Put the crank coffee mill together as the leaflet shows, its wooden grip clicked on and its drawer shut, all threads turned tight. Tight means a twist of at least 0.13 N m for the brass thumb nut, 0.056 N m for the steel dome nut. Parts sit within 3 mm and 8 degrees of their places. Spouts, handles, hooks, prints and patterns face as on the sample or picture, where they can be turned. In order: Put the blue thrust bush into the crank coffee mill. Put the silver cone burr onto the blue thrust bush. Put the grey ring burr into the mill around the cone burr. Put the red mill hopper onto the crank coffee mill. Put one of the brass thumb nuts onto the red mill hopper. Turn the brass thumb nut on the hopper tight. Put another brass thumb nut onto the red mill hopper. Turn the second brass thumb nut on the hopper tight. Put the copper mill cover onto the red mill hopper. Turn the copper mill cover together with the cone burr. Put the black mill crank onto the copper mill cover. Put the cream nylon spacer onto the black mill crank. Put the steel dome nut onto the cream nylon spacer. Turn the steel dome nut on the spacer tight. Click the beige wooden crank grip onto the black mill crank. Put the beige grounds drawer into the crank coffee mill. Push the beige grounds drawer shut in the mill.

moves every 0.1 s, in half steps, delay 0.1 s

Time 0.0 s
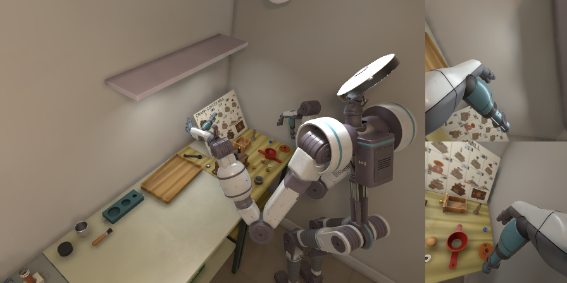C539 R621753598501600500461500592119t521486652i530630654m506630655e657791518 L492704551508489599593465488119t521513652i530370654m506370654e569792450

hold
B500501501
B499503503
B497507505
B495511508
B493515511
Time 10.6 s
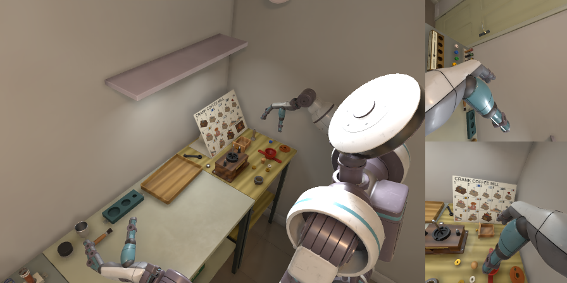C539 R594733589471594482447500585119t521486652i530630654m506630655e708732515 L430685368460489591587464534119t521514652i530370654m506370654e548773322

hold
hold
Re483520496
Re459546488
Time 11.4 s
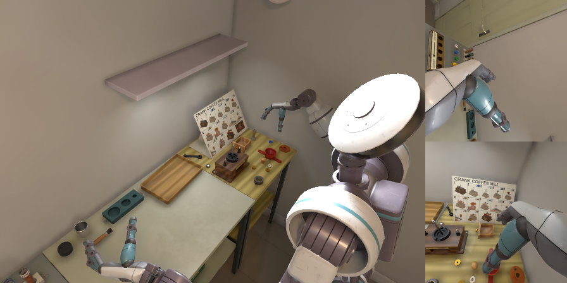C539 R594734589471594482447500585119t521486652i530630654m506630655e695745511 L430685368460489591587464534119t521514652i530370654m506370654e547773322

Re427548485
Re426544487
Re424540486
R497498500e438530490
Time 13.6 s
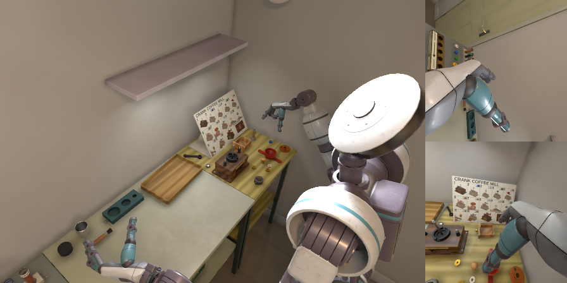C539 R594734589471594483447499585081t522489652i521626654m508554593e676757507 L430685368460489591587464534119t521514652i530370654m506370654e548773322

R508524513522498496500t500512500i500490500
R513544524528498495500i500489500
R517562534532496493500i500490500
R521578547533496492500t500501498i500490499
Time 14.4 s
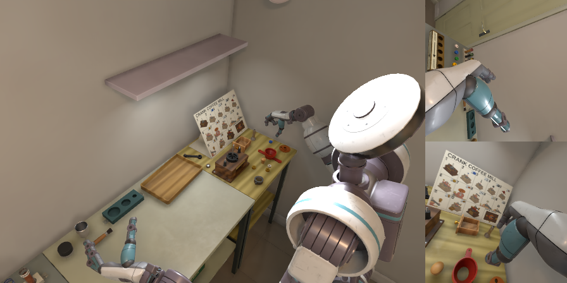C539 R601758605483597515441478578048t521508653i522597645m508554593e685762494 L430685368460489591587464534119t521514652i530370654m506370654e548773322

R523594561503498482500t502512484i502491492e498492516
R523590561495498479500t502511482i500497497e494484533
R521586557491498479500t501509487i500497500
R517572552489496480500t501508494i501496500
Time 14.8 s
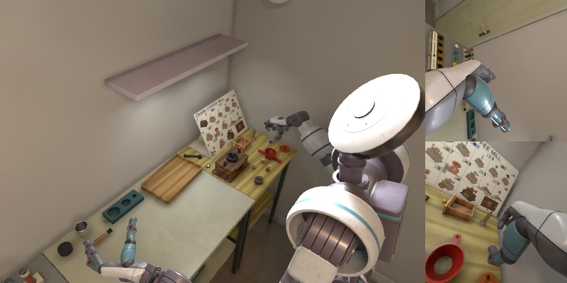C539 R606775615494599515438484577030t523521639i525588635m508554593e684760497 L430685368460489591587464534119t521514652i530370654m506370654e547773322

R514558539488496482500t500502501i500499500
R509536526492498487500t501503500i501495498m500500498
R504522512495500494500t500497499i500499500m501500500
R504510505498500496500t500501498
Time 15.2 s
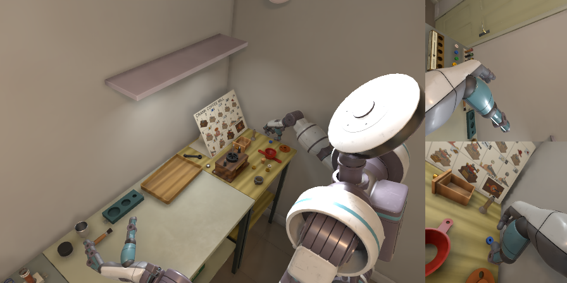C539 R610787624506600507435499576022t524527635i526585634m508554592e682755507 L430685368460489591587464534119t521514652i530370654m506370654e547773322

Rt500504499m500500501
R500500500500500500500t500505499i500496499m500500499
Rt501511497i502488496m500500496
Rt500501500i500501500m499500500
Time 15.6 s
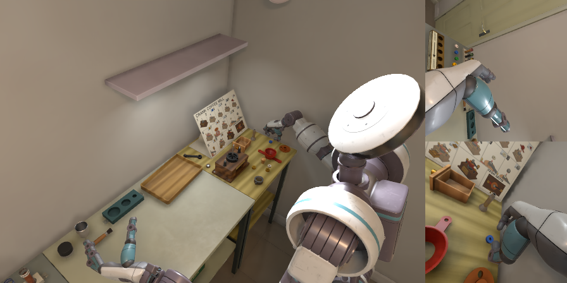C539 R610788624507600506435500576018t524531633i526583635m509554592e682755507 L430685368460489591587464534119t521514652i530370654m506370654e547773322

Ri499504501m500500501
hold
Rt500499501
hold
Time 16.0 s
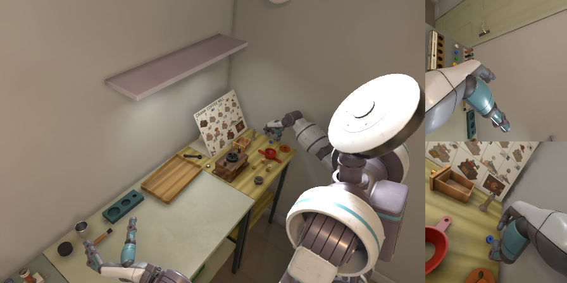C539 R610788624507600506435500576017t524532634i525584635m509554592e682755507 L430685368460489591587464534119t521514652i530370654m506370654e547773322

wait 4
R499506502
R499516502
R499530502
R499538502
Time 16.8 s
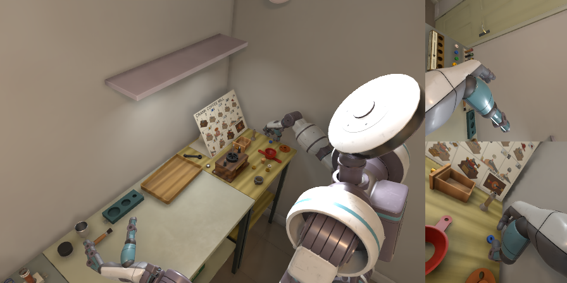C539 R610791624507600506435500576017t524532634i525584635m509554592e681755507 L430685368460489591587464534119t521514652i530370654m506370654e547773322

R499534502
R499524502
hold
hold
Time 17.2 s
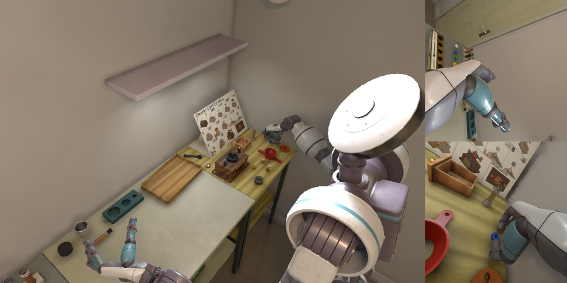C539 R610797625507600506435500576017t524532634i525584635m509554592e680756506 L430685368460489591587464534119t521514652i530370654m506370654e547773322

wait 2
Rt500502500i500499501
Rt500505500i501496501
Ri501495500
Ri501494500
Ri500495500
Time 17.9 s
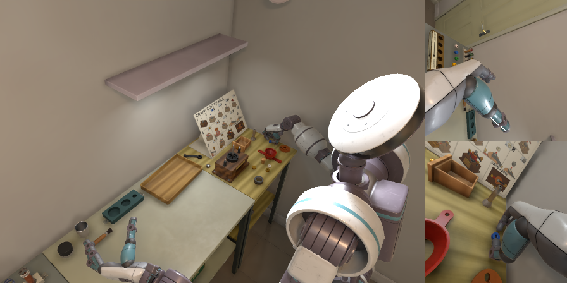C539 R610796625507600506435500576011t525536634i526580635m509554592e680756506 L430685368460489591587464534119t521514652i530370654m506370654e547773322

Ri500495500
Rt499502500i500495500
Rt500503500i501495500
Rt500500499i500499499
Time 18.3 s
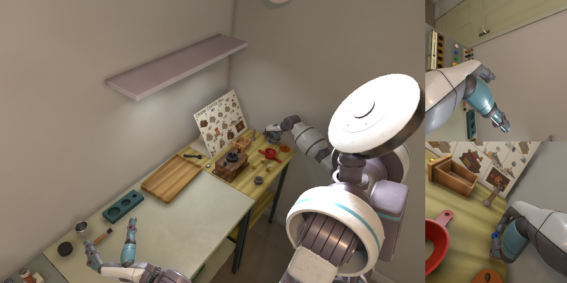C539 R610796625507600506435500576007t524537634i526575636m509554592e680756506 L430685368460489591587464534119t521514652i530370654m506370654e547773322

Rt501502498i501497498m500500498
Rm500500496
R500502500t501504499i501496499
Rt500505499i500495499m500500496
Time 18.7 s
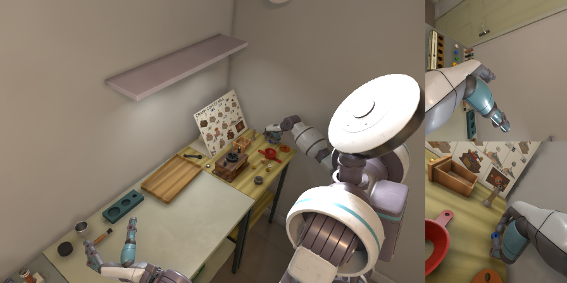C539 R610796625507600506435500576007t525537633i527574635m509554591e680756506 L430685368460489591587464534119t521514652i530370654m506370654e548773322

Ri501495498m500500496
Rt500506498i501494498m500500496
R500500500i501494497m500500496
R498492499
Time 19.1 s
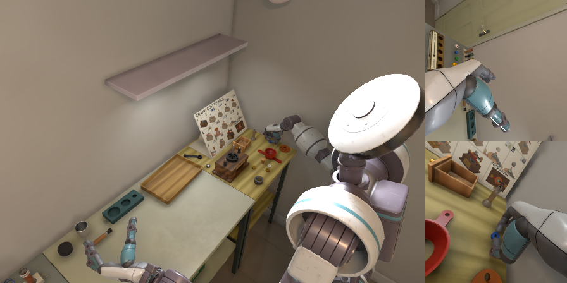C539 R610796625507600506435500576006t525538633i527574636m509554585e680756506 L430685368460489591587464534119t521514652i530370654m506370654e548773322

R498482496503498500500m500500496
R489468487509496504500
R478460472517492507500i501495498m500500497
R459450454522490511500t500504499i501496499m500501498e512524455
